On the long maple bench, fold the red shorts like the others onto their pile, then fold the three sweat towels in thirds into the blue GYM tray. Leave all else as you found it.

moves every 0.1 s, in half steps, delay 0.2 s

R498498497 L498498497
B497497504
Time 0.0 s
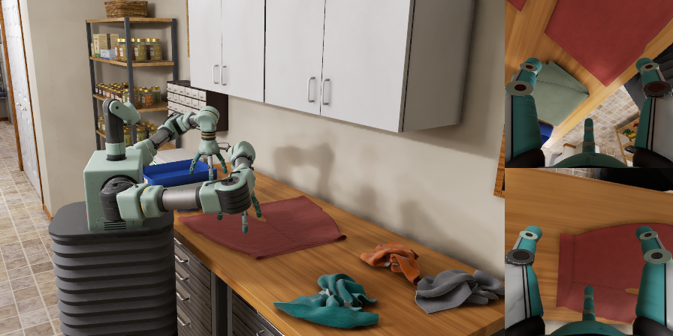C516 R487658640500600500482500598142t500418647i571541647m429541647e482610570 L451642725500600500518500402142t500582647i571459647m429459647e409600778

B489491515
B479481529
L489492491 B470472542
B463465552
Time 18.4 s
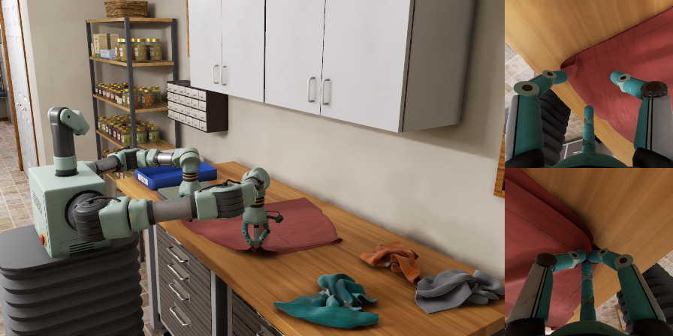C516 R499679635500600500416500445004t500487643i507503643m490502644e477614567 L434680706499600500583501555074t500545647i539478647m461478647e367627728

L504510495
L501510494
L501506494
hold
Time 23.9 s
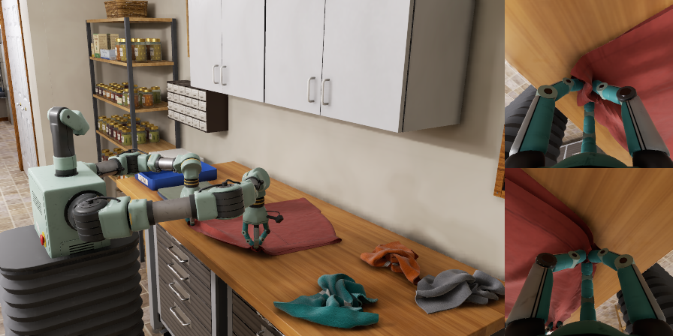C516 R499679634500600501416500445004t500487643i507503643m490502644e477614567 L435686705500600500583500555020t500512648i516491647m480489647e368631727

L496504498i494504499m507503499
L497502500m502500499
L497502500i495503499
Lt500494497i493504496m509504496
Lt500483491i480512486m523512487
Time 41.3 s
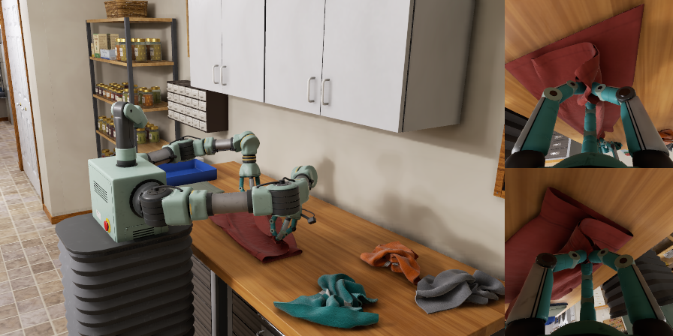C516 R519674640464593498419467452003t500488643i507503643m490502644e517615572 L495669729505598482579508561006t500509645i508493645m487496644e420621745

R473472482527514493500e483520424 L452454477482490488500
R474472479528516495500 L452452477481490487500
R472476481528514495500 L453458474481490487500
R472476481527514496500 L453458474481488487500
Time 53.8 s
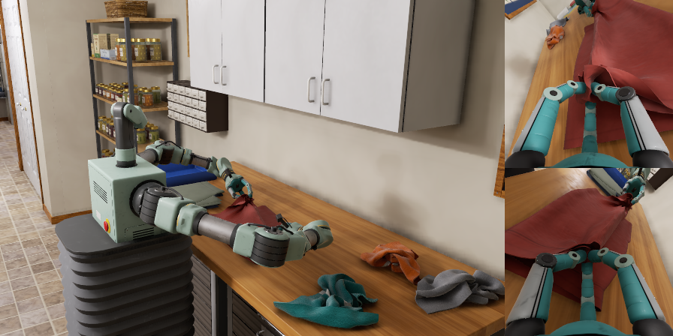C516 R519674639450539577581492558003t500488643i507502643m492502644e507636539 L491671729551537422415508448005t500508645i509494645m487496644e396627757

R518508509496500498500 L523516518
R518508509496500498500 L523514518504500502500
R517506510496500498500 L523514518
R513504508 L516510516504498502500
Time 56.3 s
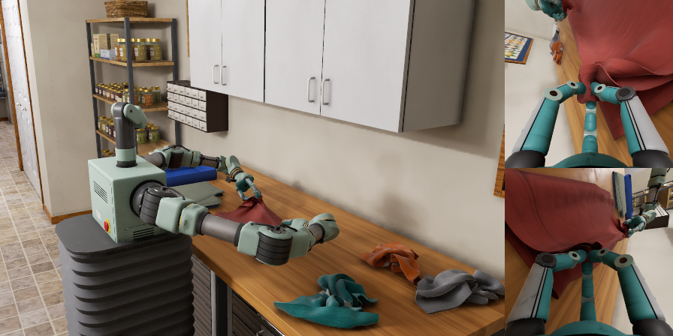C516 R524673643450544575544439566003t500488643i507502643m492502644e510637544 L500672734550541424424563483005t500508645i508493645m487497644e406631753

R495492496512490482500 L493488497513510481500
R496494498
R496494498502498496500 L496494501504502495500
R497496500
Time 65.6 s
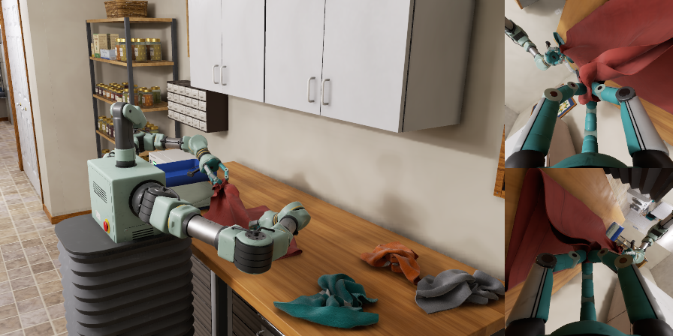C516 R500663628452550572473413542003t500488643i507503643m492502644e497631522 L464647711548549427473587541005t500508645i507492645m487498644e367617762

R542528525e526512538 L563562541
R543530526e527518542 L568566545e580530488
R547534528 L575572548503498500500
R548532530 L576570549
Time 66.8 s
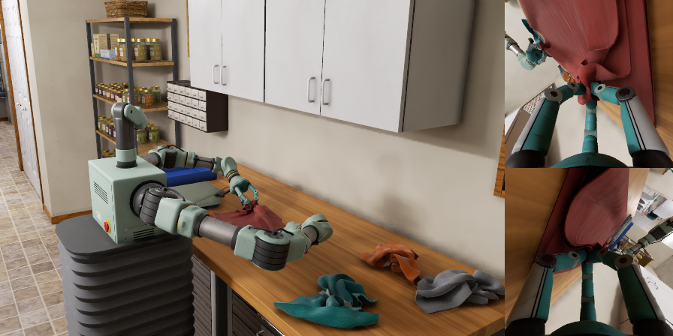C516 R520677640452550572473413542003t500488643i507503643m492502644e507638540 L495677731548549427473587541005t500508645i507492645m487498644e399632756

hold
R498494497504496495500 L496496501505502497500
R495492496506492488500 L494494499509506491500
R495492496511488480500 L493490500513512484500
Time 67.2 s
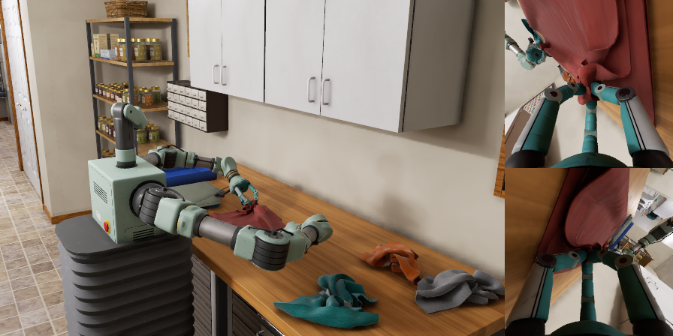C516 R520678640452550572473413542003t500488643i507503643m492502644e508638540 L495677731548549427473587541005t500508645i507492645m487498644e399632756

R495492496513484476500 L492490499517516479500
R495490496515482473500 L492490499519518475500
R492490496515480473500 L492490499521518474500
R492490496517482471500 L492490499521518474500
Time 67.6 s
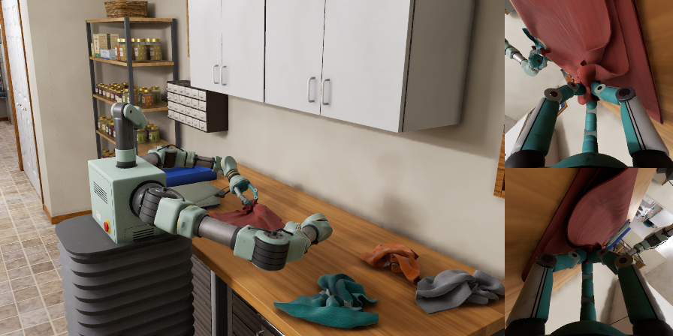C516 R520677640452550572463414536003t500488643i507503643m492502644e507638540 L494677731547550428481586548005t500508645i507492645m487498644e399632756

R493492497517482471500 L492490496521518474500
R495492496515482470500 L492490496521518474500
R495492496515480473500 L493490497519518475500
R495492496511484478500 L493492497515516480500
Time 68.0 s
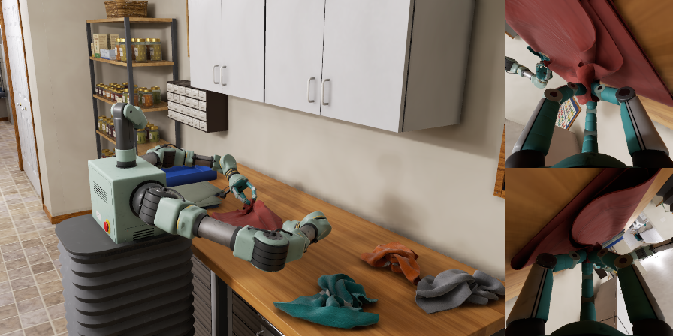C516 R519676639453551572443420519003t500488643i507503643m492502644e507638539 L493675730547552429504579561005t500508645i506492645m487498644e397632757

R496494498509488484500 L496492498511512485500
R496494498505494489500 L496494498
hold
L497496500502500499500
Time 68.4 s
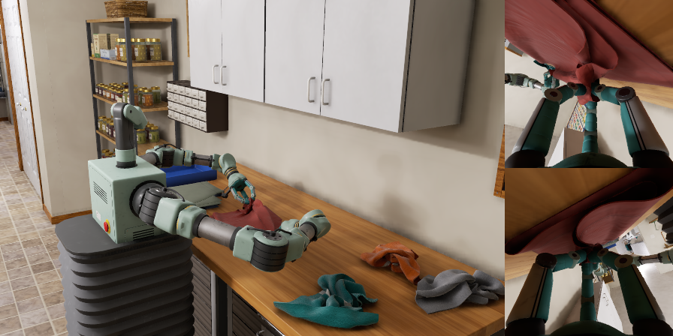C516 R518675639453553571430429506002t500488643i507503643m492501644e507638538 L493674730547553429521571567005t500508645i506492645m486498644e396631757

hold
L497498500
hold
hold
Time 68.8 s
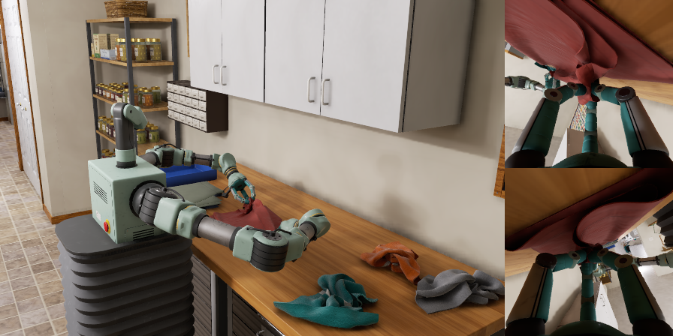C516 R518675639454553571428431505002t500488643i507503643m492501644e507638538 L493674730547553430523570568005t500508645i506492645m486498644e396631757

hold
R500498503500502503500t500520488i474486478 L500498503500498503500t500477484i472520474
R503500505496504505500t500509494i485493488m517493486 L505502507497496507500t500488491i483514485m521506487
R510504508491506509500t500488502i509506501m493507500 L512504511495494511500t500510499i506501497m500494498
R515504507488510511500t500473504i527517504m475518503 L516506513495490513500t500524501i523491501m484485502
R517504507486512512500t500470504i531519504m471520503 L516506516494490516500t500528502i526489502m481483503
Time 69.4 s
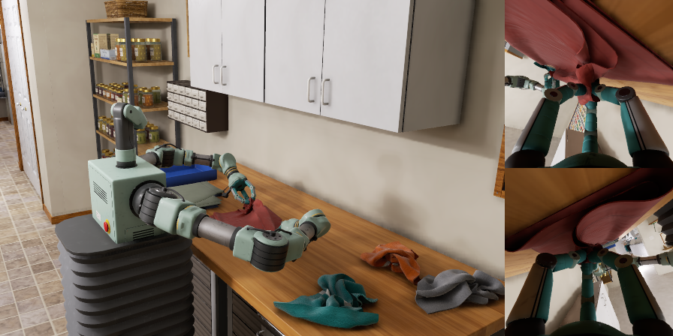C516 R518675639453553571429430506003t500488643i507503643m492502644e507638539 L493674730547554430522570568005t500508645i506492645m486498644e397631757

R517500507486512512500m475516502 L515504519494490516500t500523502i526487503m480484503
R519498506490508510500t500492500i511507501m488507500 L514502520495492513500t500509501i511494501m491494501
R524498503492506506500t500499500i503502500m497502500 L514500520498492511500t500501500i502498500
R526498502493506505500 L513498522499494508500i498501500m501501500
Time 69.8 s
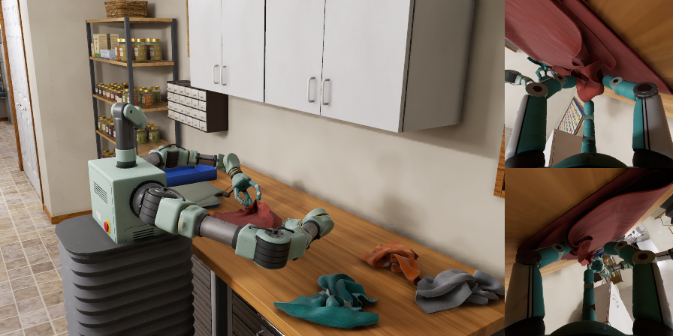C516 R522676641454555570436425517062t500459647i533519646m467519647e509638542 L497676734545555430510575566052t500535646i529483646m471483646e403631755

R526498502492506503500t500501500 L512498524500494507500
R523498498492506503500 L504498524500494507500
R520496498492504503500 L500496522500496507500
R518494497493502500500 L495494521502498506500t500497499i496502499m504503499
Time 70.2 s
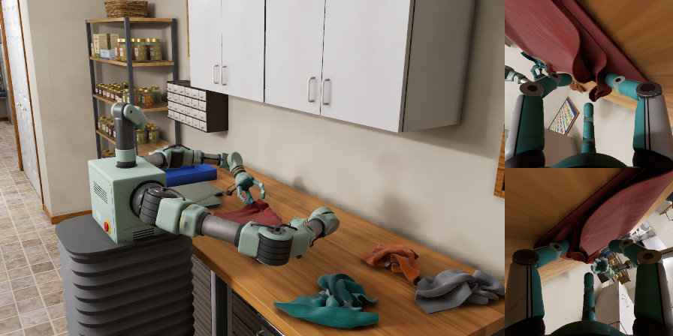C516 R527677641455557568439424523068t500458647i536521647m464521647e510637545 L500677738545557431502576565058t500537646i532482646m468481646e408631752

R517492496493500497500 L492494520505498504500t500493499i491505498m509506498
R515492494495500496500 L492492520508500504500t500498500i497501500m502502500
R515490490495500496500 L491490518507500503500t500502501i502499501m497498501
R514486488495500496500 L491486518505500504500
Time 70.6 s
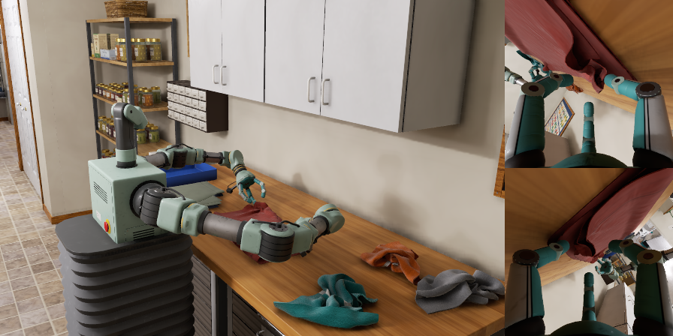C516 R531676641455560567441424528068t500458647i536521647m464521647e511636548 L500676742544559433498576565054t500535646i530483646m470482646e411629751

R514484485494500495500 L489486520505500504500i504498501
R514482485494500495500 L488482518506500505500
R513480484492500496500 L485480517508500504500
R511480480493500497500 L483478517507500503500
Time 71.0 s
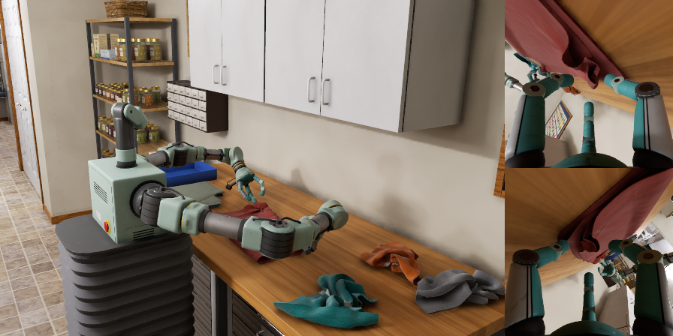C516 R535675639457563564438427531068t500458647i536521647m464521647e512634549 L499675747542564435496573569054t500535647i530483647m469482646e413627750

R510478479495500496500 L481478518507500503500
R510476476495500496500 L480476517505500504500
R508474477494500495500 L479474515505500504500
R505478479495500496500 L479478512505500504500
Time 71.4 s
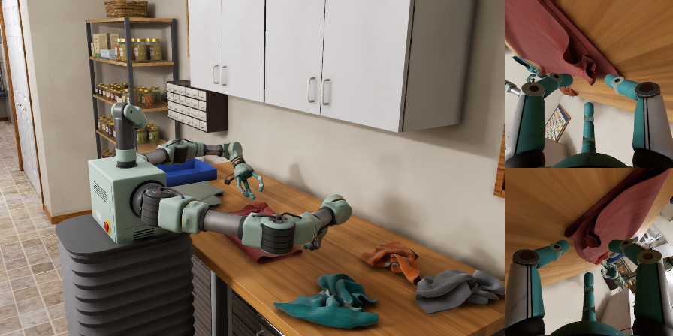C516 R538672635459567562437430534068t500458647i536521647m464521647e512631548 L497672751541567438494569572056t500536647i531482647m469482646e412624750

R503482483496500498500 L481482508
hold
R498494497 L492496499
hold
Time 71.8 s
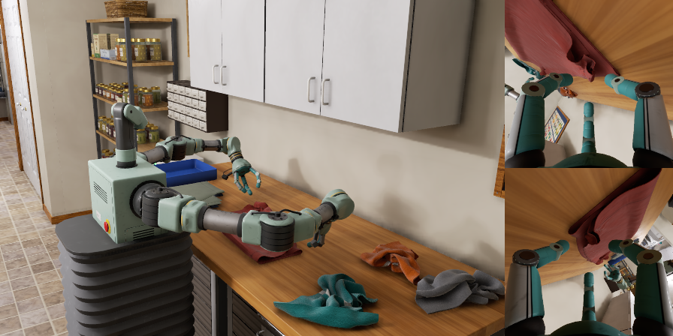C516 R540668631460570560435433536068t500458647i536521647m464521647e512628547 L494668754539570440492567574056t500536647i531482647m469482646e411620751

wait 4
R496496501 L495496496
hold
hold
L493498497
hold
hold
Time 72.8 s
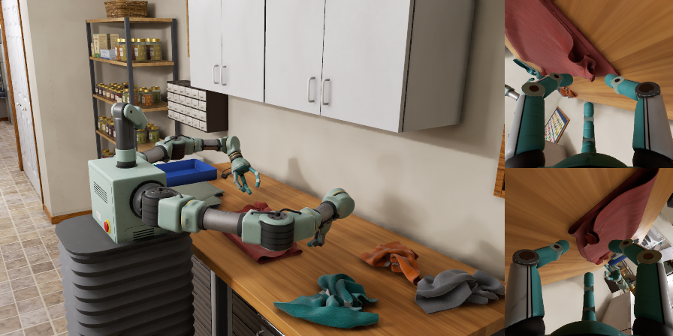C516 R540667631460570559435433536068t500458647i536521647m464521647e512627547 L493667754539570440492567574056t500536647i531482647m469482646e410620751

R491496501497496495500t500505500i496498500m504498500 L498496490506502501500t500496500i496502500m503502500
R484496501495490489500t500512500i490494500m510494500 L500496478512504504500t500488500i489506500m510506500
R477496502492482481500t500513500i490494500m510494500 L503496466521506505500t500488500i489506500m510506500
R471496501490478478500t500513500i490494500m511494500 L504496461526508506500t500498500i498501500m502501500
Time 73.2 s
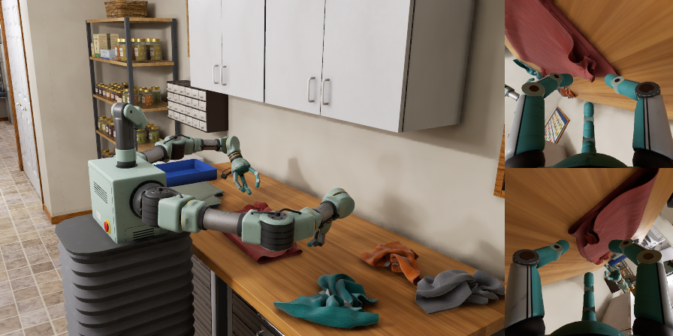C516 R540667631460570559435433536067t500458647i536521647m464521647e512627547 L493668754539570440492567574056t500536647i531482647m469482646e409620752

R468496503488476476500t500513500i490494500m511494500 L505496455529510507500t500492497i489507495m511506496
R469498505488474476500t500506500i490494500m511494500 L507496454532510507500t500498500i498502500m503502500
R469498505488474476500t500506500i495497500m505497500 L508496455530510508500t500491497i490506496m510506496
R469498505487474475500t500503500i495497500m505497500 L506496457530510508500t500485493i481511490m518511490
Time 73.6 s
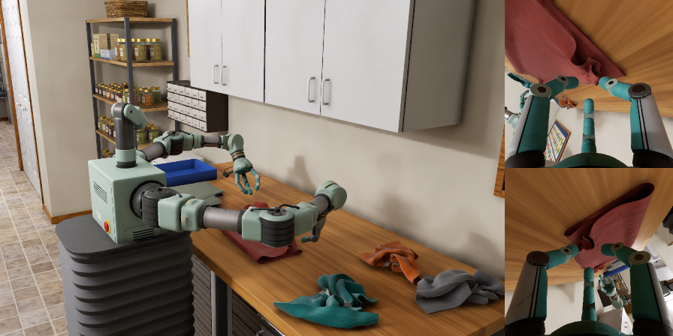C516 R536667631463578551424443531041t500473647i526515647m475515647e512624547 L494668748534579449494556583037t500526647i523487647m476486647e408614752

R468500503487474475500t500505498i496498498m504498498 L505498458530510508500t500501501i501499501m499499501
R468500503487474475500t500510495i488493494m512493494 L505498458529512507500i507496504
R470500502490474475500t500501500i499499500m501499500 L504498461529510507500
R470500502490474475500t500498501 L504498461530510508500e535460466
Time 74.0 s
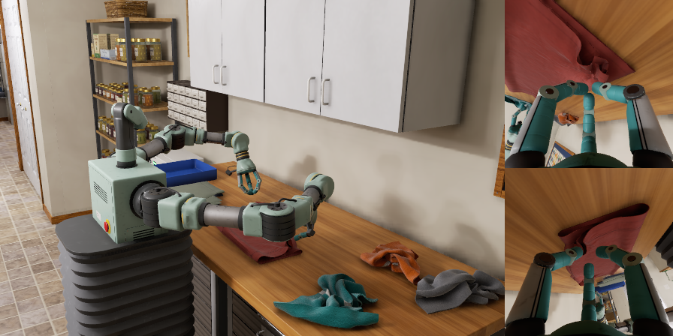C516 R530668632470588537410461519023t500481647i517510647m483510647e512621549 L496668740525591466497536593004t500513642i507496640m491495640e411607749

R471502503488474476500 L504498461530510508500
R471502503487474475500 L506498459530512508500
R471504503488474476500 L504502461529510507500
R470504502487472478500 L503502462526510506500
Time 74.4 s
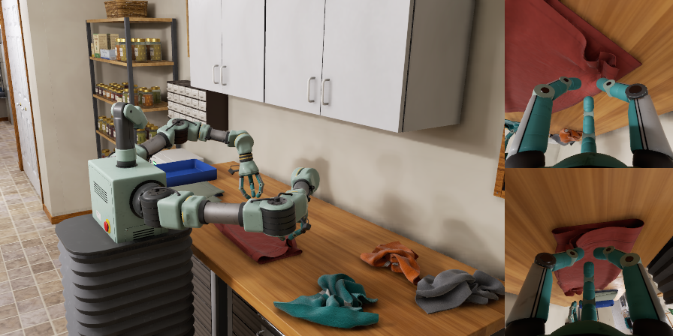C516 R525669632479594526403477506018t500483646i515509646m485508646e513618550 L497668733519597483503517599028t500522647i519489647m481489646e416599744

R468508503487470482500 L503508462521510502500
R468512503487468485500 L503514459516510501500
R467518501486468488500 L501524460512510499500
R470522502486468488500 L501528460512510499500
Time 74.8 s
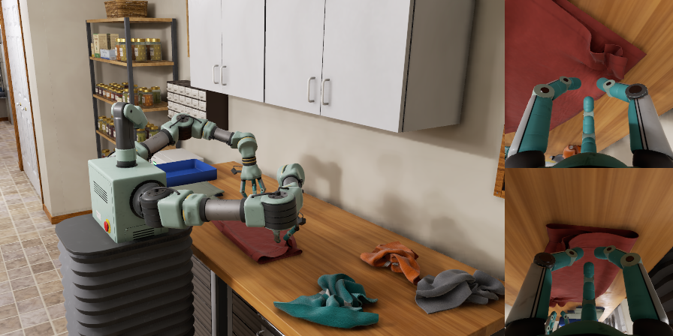C516 R520670632490598515401491489020t500482646i516509646m485509647e514615553 L499669726514599499509500600029t500522647i519489647m481489646e422594737

R472526502486468488500 L500534468512510499500
R478528503489468488500 L499534474512510499500
R492532506490476490500 L500536493509506499500
R507534510494484495500 L501534509506504498500
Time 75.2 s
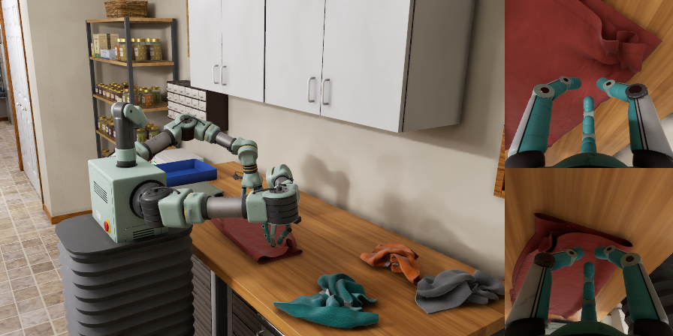C516 R515675632496600505405498468020t500482646i516509646m485509647e515613558 L500675719514599506516492598029t500522647i519489647m481489646e426594734

R518530512e506506530 L504528527
R521522512499498498500 L503520532
R513510508 L499512523500500500500
R505502504 L497502509
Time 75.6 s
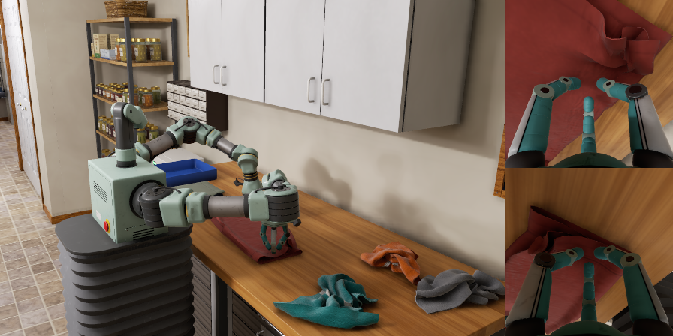C516 R516681633500600501410500457020t500482646i516509646m485509647e516614563 L500681719515598510519487597029t500522647i519489647m481489646e428597733

hold
hold
hold
hold
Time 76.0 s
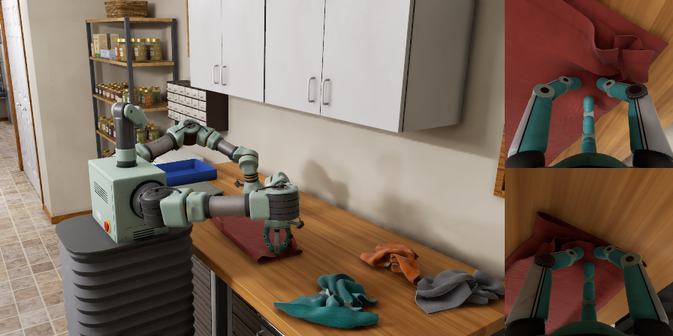C516 R518683634500600500410500457020t500482646i516509646m485509647e516614564 L501683723515598510519487597029t500522647i519489647m481489646e428599734

hold
L498498501
L500498503
hold
hold
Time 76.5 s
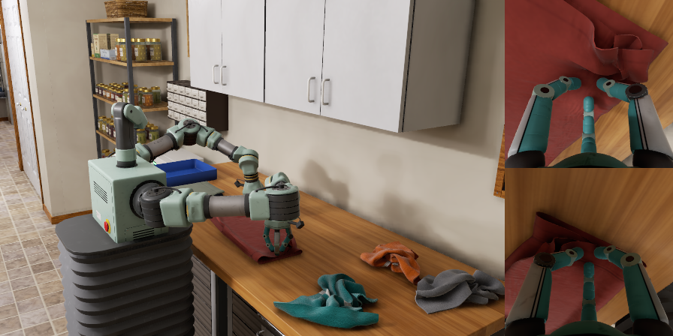C516 R518683634500600500410500457020t500482646i516509646m485509647e516614564 L501683723515598510519487597029t500522647i519489647m481489646e428599734

hold
R500498503 L497498507
R505498504 L499498513
R509498506 L502498520
R513498508 L504498527
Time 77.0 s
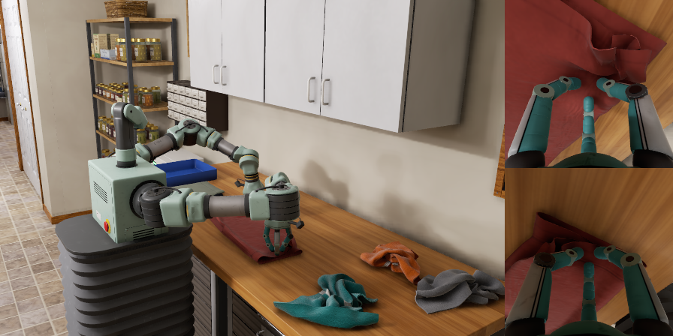C516 R519683634500600500410500457020t500482646i516509646m485509647e516614564 L501683723515598510519487597029t500522647i519489647m481489646e428599734

R514498510 L505498531
R517498510 L504500534
R517498510 L506500533
R517498510 L506498533500500500500
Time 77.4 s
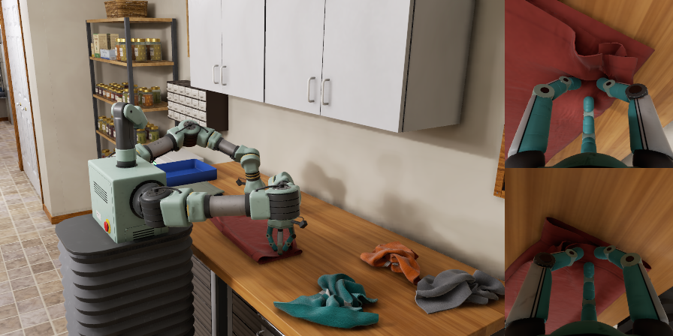C516 R522684636500600500410500457020t500482646i516509646m485509647e516615566 L503683728515598510519487597029t500522647i519489647m481489646e428600734

R517498510 L505496531
R518498509 L505496531
R520498511t500499501 L503498532
R518496512 L503498532
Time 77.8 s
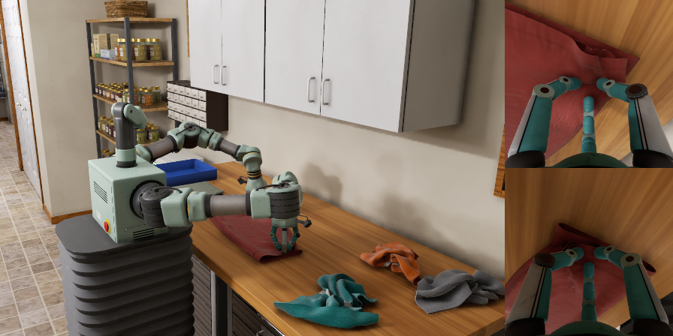C516 R525684638500600500410500457020t500482646i516509646m485509647e517615568 L504683735515598510519488597029t500522647i520489647m481489646e428602735

R518496512 L503498532
R518496509 L505498531
R518498509 L505498531
R520498511500500500500 L505498531500500500500
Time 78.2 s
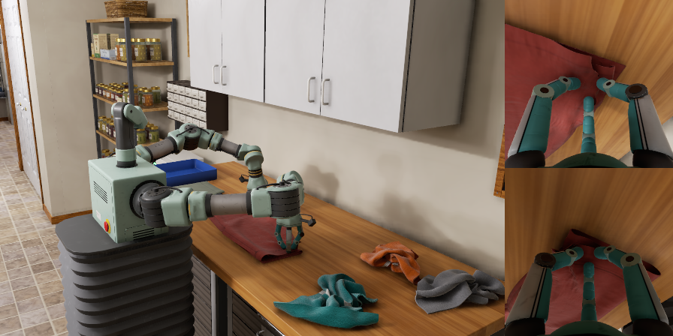C516 R529684640500600500410500457020t500481647i516509646m485509647e517615570 L505683741515598510519488597029t500522646i520488647m481489646e428604735

R520498511 L503498532i500501499
R520498511 L503498532
R520498511 L503498532i500502499
R520496511 L503498529i500501500
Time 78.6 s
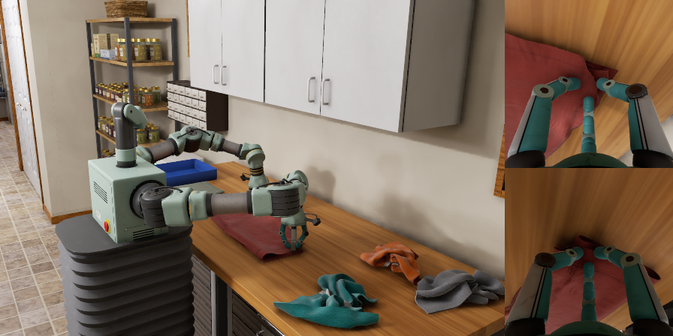C516 R534684642500600500410500457020t500481647i516509646m485509647e517615573 L507683747514599510519488597029t500522646i520488647m481488646e429607735

R521496510 L502498530
R521496510 L503496532502500499500
R522496511 L502494535502500496500
R524494513 L504494537504500492500
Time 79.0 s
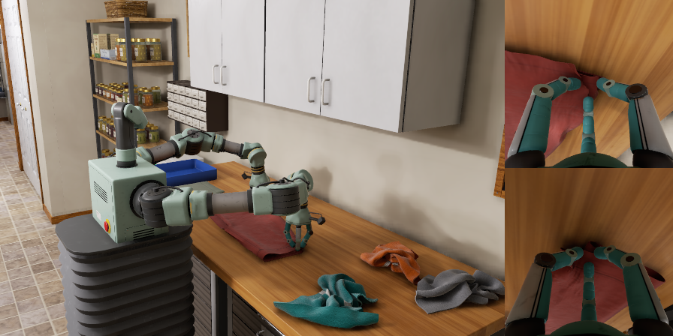C516 R538684644500600500410500457020t500481647i516509646m485509647e517615576 L508683753514599509519488597029t500522647i519489646m481488646e431609735

R524492513 L500494534504500492500
R521490510 L498492528504500492500
R516488506 L497488517504500495500
R511484502 L496484505
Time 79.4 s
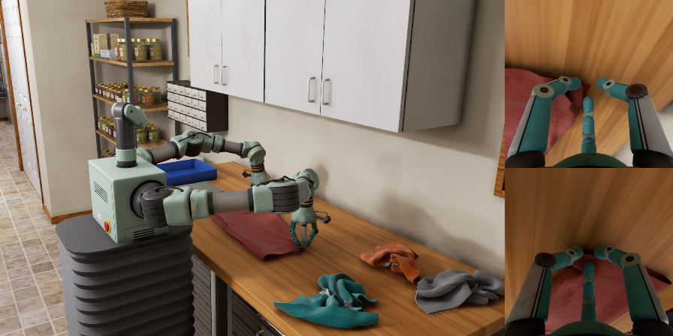C516 R543683646500600500410500457020t500481647i516509646m485509647e518615580 L509683760518598512519485597029t500522647i520489646m481488646e431611735

R509480499500500500500 L493480497502500499500i500499500
R507476495 L492476496
R507472493 L491470497
R507466493 L488466496
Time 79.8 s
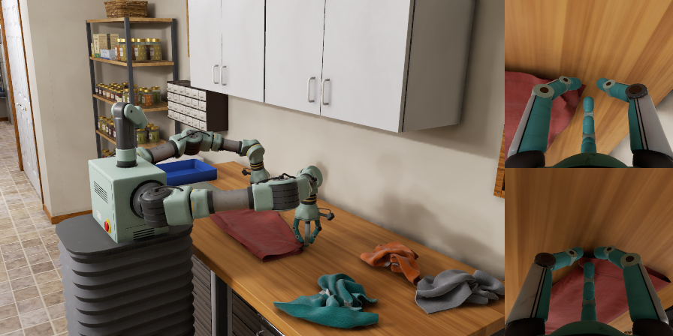C516 R546680647500600500410500457021t500481647i516509646m485509647e517613582 L509680761520597513518483597029t500522647i519489646m481488646e429610736

R505460489 L485464493
R504458488 L483462493
R501464487 L484464491
R500472490 L485472493
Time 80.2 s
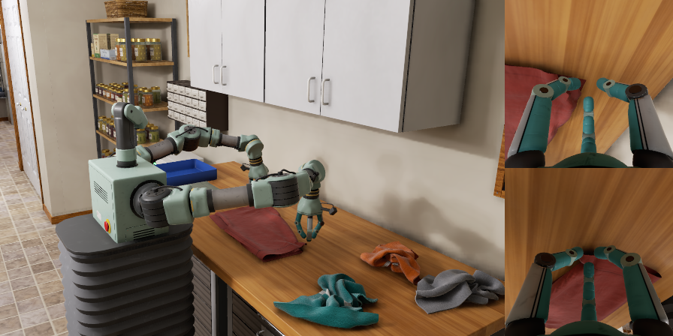C516 R547674645500600500410500457021t500481647i516509646m485509647e517610581 L508674761520597513518483597029t500522647i519488646m481488646e427606737

R498482494 L489484495
L493492497
hold
R497498500
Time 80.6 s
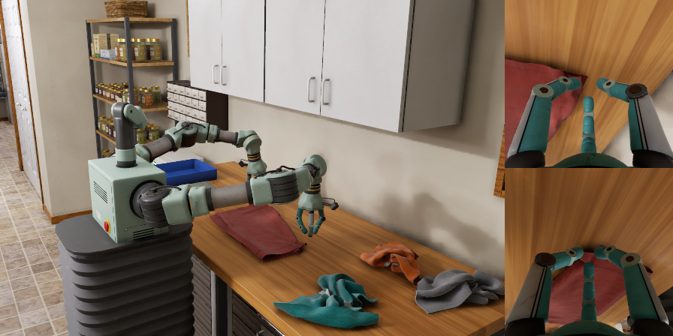C516 R548670644500600500410500457021t500481647i516509646m485509647e516607580 L506670760520597513518483597029t500522647i519488646m481488646e425602738

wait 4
L495498496
hold
hold
hold
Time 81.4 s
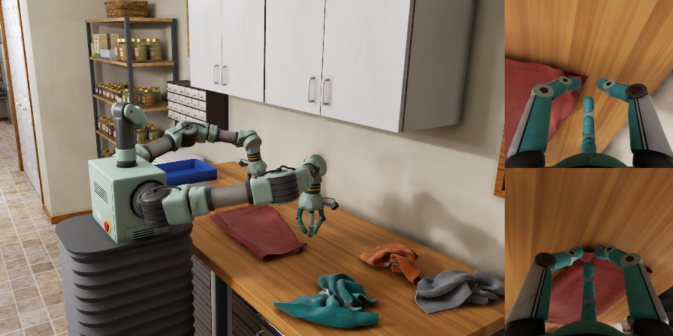C516 R548670644500600500410500457021t500481647i516509646m485509647e516607580 L506670759520597513518483597029t500522647i519488646m481488646e425601738

B500496500
B500484500
L498496497 B500469501
B500459501
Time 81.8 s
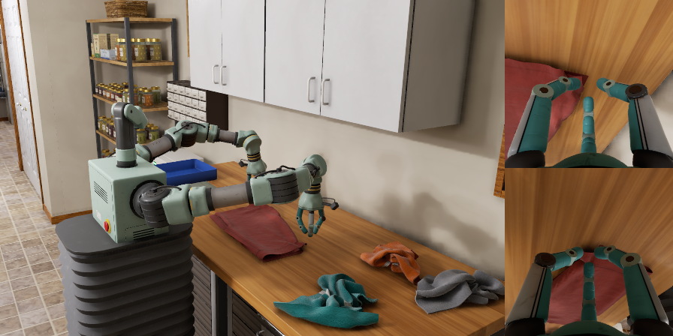C516 R548670644500600500410500457021t500481647i516509646m485509647e517607579 L506670759520597513518483597029t500522647i519488646m481488646e425601737

B500457501
B499464500
B499478500
hold
